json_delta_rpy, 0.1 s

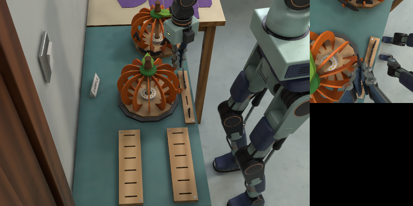R 372 -31 936, 0 -2 -100, -93 -37 1, 3. Base. Camera 641 892 1848, -13 -63 -76, -98 19 1

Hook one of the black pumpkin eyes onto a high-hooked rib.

{"arm": {"position": {"x": 0.1, "y": 0.1, "z": -0.9}, "grip": 0.00}}
